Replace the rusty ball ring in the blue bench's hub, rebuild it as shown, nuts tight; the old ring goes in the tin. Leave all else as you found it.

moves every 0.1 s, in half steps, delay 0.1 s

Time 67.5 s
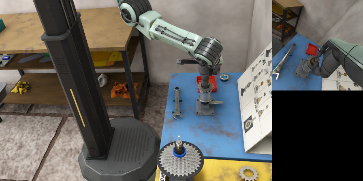C539 R545680476501600504538496592014t523531630i524577631m508552579r487551570e481611507

R498500496499578498500t499504500i500499500m500500506r500499505
R498500496499578498500m500501504r500500503
R499498498499578498500i500499500r500500502
R499498498499578498500m500500502
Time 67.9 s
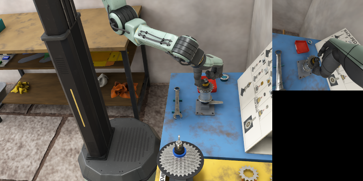C539 R544680475503600503583496556011t522535629i523578631m508552588r487548578e467623520

R497498499499578498500m500500501
R497498499499576498500
R497498499499570498500
R499498498497566499500
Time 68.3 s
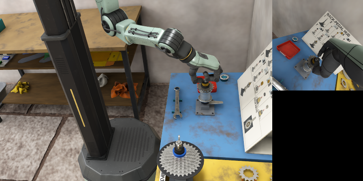C539 R544680475504600501600496501011t522535629i523577631m508552589r487549579e456630534

R499498498497562499500
R500498500497558499500
R498498501499556498500
R498498501499556498500
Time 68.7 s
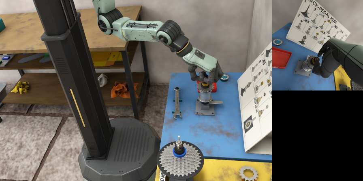C539 R544680474503600499590496456011t522535629i523577631m508552589r487549580e451633544

R498498501498556501500
R498498501498554501500
R498498501498554501500
R499500503498556501500
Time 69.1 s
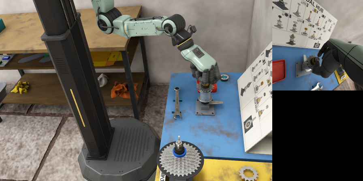C539 R543680475503600497564496423011t522535629i523577631m508552589r487549580e450633548

R501500502500558500500
R501500502500560500500
R499500503500566500500
R499498503501570502500
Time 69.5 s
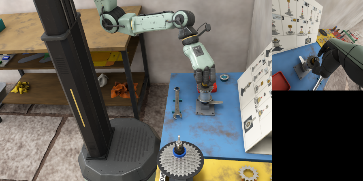C539 R542680475502600496524496403011t522535629i523577631m508552589r487549580e455633547

R501498502501572502500
R501500502501576502500
R502500504501576502500
R502500504501576502500
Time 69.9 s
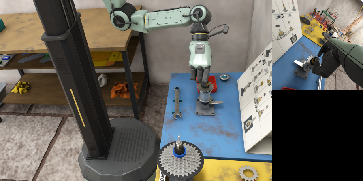C539 R542680475500600496469496405011t522535629i523577631m508552589r487549580e469629543

R502500504501570502500
R501498502503558501500
R499498503503542501500
R498498501503526501500
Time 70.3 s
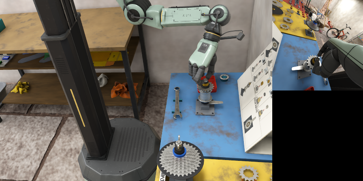C539 R542680476497600496426495433011t522535629i523577631m508552589r487549580e485621536

R500500500501514502500
hold
hold
hold
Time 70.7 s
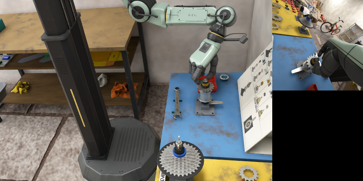C539 R542680476496600497418495443011t522535629i523577631m508552589r487549580e489618534

R500500500502498499500t500502500i500497500
Rt500504500i501495500
R500500500500498500500t500504500i501495500
Rt500503500i501495500
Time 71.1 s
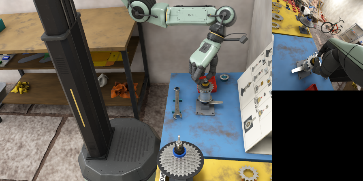C539 R542680476496600497419496442006t522538629i524573631m508552589r487549580e489618534

R500500500500498500500t500498500i500495500
R498500501500494500500t500497499i500495500
R497500499500486500500t500502498i500496498
R500500500500478500500t501512494i502490493m500500497r500500497
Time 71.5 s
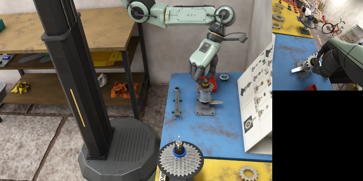C539 R542680476496600497421495439006t522536629i524570631m508552589r487549580e488619534

R502500499500466500500t502520491i503484489m500500496r500500496
R500500500500454500500t503520490i504483489
R501500497499440498500t502521490i503481489m500500496r500500497
R502500495499430498500t503521490i501480488m500500496r500500497
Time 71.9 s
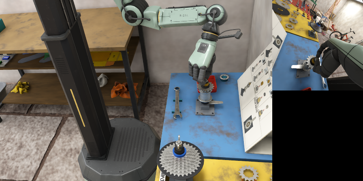C539 R542680476498600497447496415003t522539628i525569631m508552585r487549575e477625540

R499500498500424500500t503521489m500500496r500500497
R501502497500424500500m500500496r500500497
R501502497499426498500m500500496r500501497
R501502497497428499500
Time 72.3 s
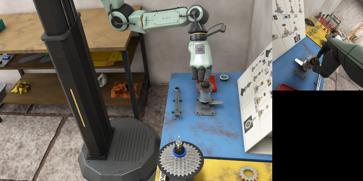C539 R542679475500600496502496400003t523539629i524569631m508552580r487549571e461631545

R501502497497432499500m500501497r500501497
R501502497499436498500
R502502499500440500500
R504502498500444500500m500501499r500502498
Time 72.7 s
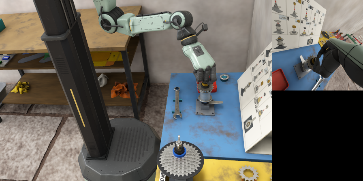C539 R543679475502600496549496413003t523539629i524569631m508553577r487550569e451633548

R504502498500444500500
R502502499499446498500
R502502499499446498500
R502502499500446500500
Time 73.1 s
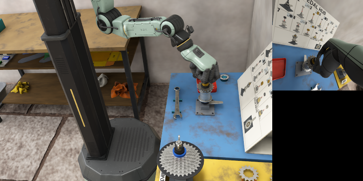C539 R543679475504600497580495440003t523539629i524569631m508554576r487552567e449633546

R503502501500444500500
R503502501500442500500
R503502501500440500500
R503502501500436500500
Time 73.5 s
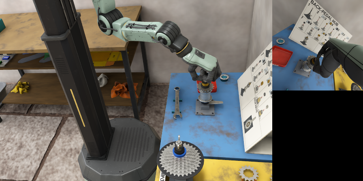C539 R544679475504600499596495474003t523539629i524569631m508554576r487552567e452633542

R504502503500430500500
R504504503500428500500
R504502503500426500500
R504502503501424502500
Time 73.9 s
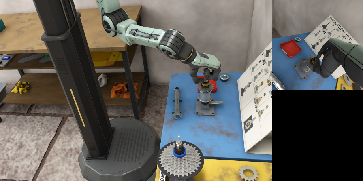C539 R544679475505600501594495533003t523539629i524569631m508554576r487552567e461627527

R504504503501422502500
R502504504500424500500
R502502504500424500500
R502504504498424501500
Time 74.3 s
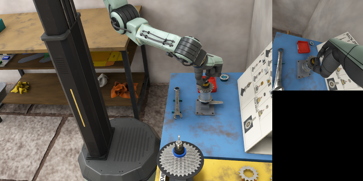C539 R545679475503600504561495579004t523539629i524569631m508554576r487552567e474617512

R500504504498424501500
R500504504501426502500
R500504504501428502500
R500502504498436501500
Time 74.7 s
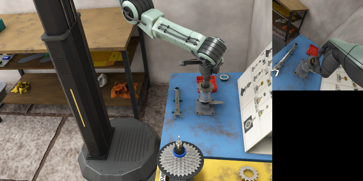C539 R545679476501600505509495599004t523539629i524569631m508554576r487552567e489603503

R499502503498446501500
R499502503500460500500
R499502503498476501500
R499504503498488501500
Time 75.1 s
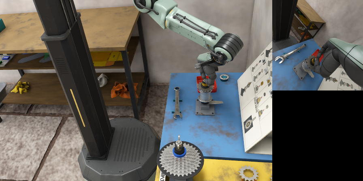C539 R544679477500600504478496597004t523539629i524569631m508554576r487552567e498594500

hold
hold
R500502500501502502500t501518491i503483490
R500504500501506502500t500507497i501493497
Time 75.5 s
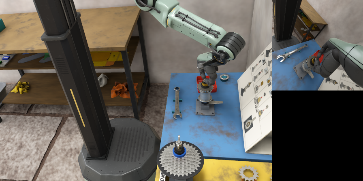C539 R544679477499600504476496597004t523539629i524569631m508554576r487552567e498593500

R498504501500512500500t500499500i499500500
R498502501499518498500i498501500
R500502500497530499500t501499500i499502500
R501504497498542501500t501499500
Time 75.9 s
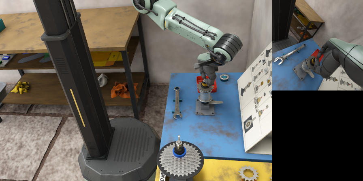C539 R544679477500600505487495599006t522537629i524570631m508554576r487552567e496595500

R501504497500558500500t501497500i499503500
R500502496500570500500t501494500i499508499m500499503r500499503
R498500496499574498500t501494500i499509499m500498508r500498506
R498500496499578498500t500497500i499505499m500498509r500499506
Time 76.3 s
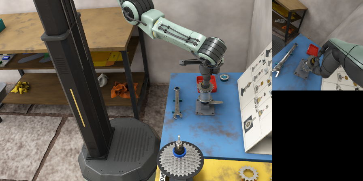C539 R545680476501600504531496595012t523533629i524576631m508554578r487551569e485607505

R499500498500578500500t500502500i500501500m500499508r500499507
R499500498499578498500t499504500i500498500m500500506r500499506
R498500496499578498500r500498505
R496498497499578498500r500499503
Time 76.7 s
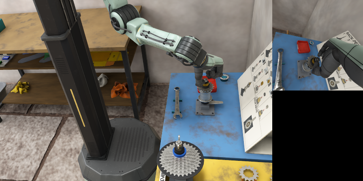C539 R545680475503600503578496563012t522534629i523578630m508552588r487549577e470620516

R497498499499578498500t500501500
R497500499499578498500r500500501
R499498498499574498500
R499498498499572498500
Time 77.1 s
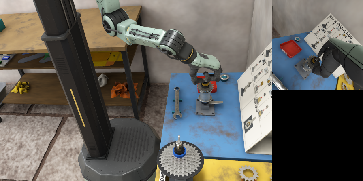C539 R544680475504600501600496503010t522535629i523577630m508552589r487548579e457630534

R497498499497568499500
R498498501497562499500
R498496501499560498500
R498496501497558499500
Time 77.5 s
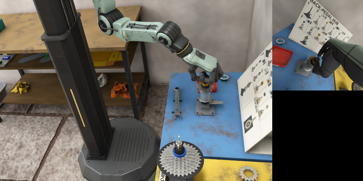C539 R544680475503600499592497461010t522535629i523577630m508552589r487548580e452633542

R498498501497556499500
R498498501497554499500
R498498501498554501500
R498498501500554500500
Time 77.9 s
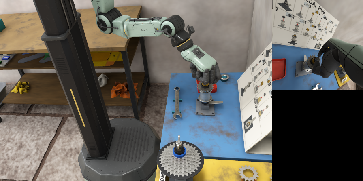C539 R543680475503600497564496423010t522535629i523577630m508552589r487548580e450633547

R500500500500556500500
R499500503500558500500
R499500503498560501500
R499500503498564501500
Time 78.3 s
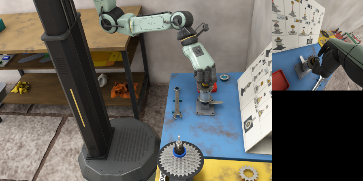C539 R542680475501600496525496403010t522535629i523577630m508552589r487548580e455633547

R501498502500570500500
R501498502501574502500
R501500502501574502500
R502500504501576502500
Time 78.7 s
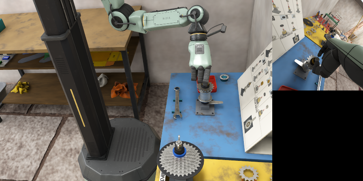C539 R542680475500600495477495403010t522535629i523577630m508552589r487548580e465630544

R500500504503576501500
R502498504503566501500
R501498502504554503500
R501500502503538501500
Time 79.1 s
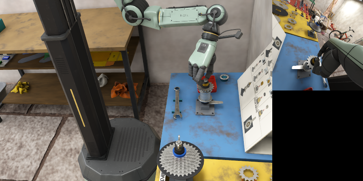C539 R542680476498600496431496428010t522535629i523577630m508552589r487548580e481623538

R498500501501524502500
R498500501501512502500
hold
hold
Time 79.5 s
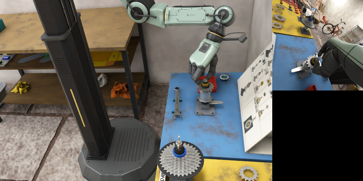C539 R542680476496600497421495439010t522535629i523577630m508552589r487548580e488619535

Rt500501500i500499500
Rt500504500i500495500
R500500500500498500500
Rt500504500i501495500
R500500500500496500500t500498500i500495500
R499500498500494500500i500495500
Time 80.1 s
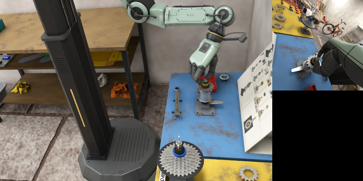C539 R542680476496600497421495439005t522538629i524573630m508552589r487548580e487619535

R499500498500488500500t500498499i500499500
R500500500500478500500t501508496i501494496m500500499r500500498
R500500500500466500500t502516493i503487492m500500496r500500496
R500500500500454500500t503521490i504482488
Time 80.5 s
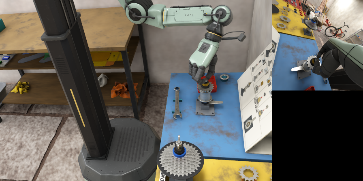C539 R542680476496600497428495431005t522537628i524570630m508552589r487548579e484621536

R499500498500440500500m500500496r500500496
R499500498499430498500t502521490i504480489m500500496r500500497
R498500496499426498500t502521489m500500496r500500497
R500502496500426500500m500500496r500501497
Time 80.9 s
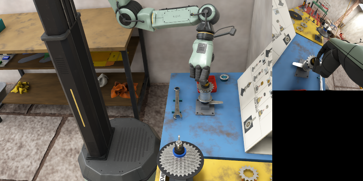C539 R542679475499600496470496405003t523539629i524569630m508552583r487549574e467629543

R501502497500426500500m500500496r500501497
R501502497499428498500
R501502497499432498500i504481487m500501497r500501497
R502502499499438498500
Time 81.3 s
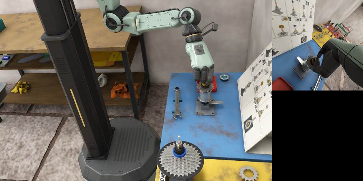C539 R542679475500600496519496402003t523539629i524569631m508552579r487549571e457632546

R502502499499440498500
R502502499500444500500m500501498r499501498
R502502499500446500500
R503502501500446500500
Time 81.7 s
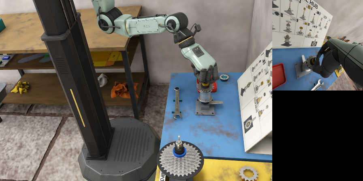C539 R543679474503600497560496420003t523539629i525569631m508553577r487551568e450633548

R503502501500446500500
R503502501500446500500
R503502501500444500500
R503502501500444500500
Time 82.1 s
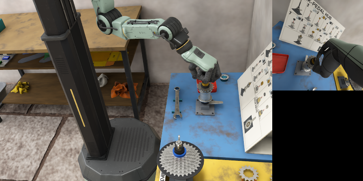C539 R543679474504600498587496451004t523539629i525569631m508554575r486551567e450633545

R503502501500442500500
R504504503500436500500
R504504503500432500500
R502504504500428500500
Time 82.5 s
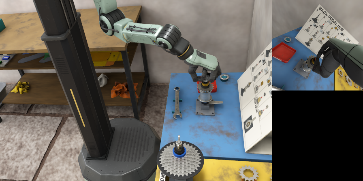C539 R544679475504600500600496494004t523539629i525569631m508554575r486551567e455631536

R502504504500426500500
R502504504501424502500
R502504504501424502500
R502504504500424500500
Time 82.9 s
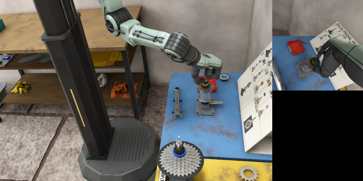C539 R545679475504600502584496554004t523539629i525569631m508554575r486551567e468622519

R500504504500426500500
R500504504501426502500
R500504504499424503500
R500504504498426501500
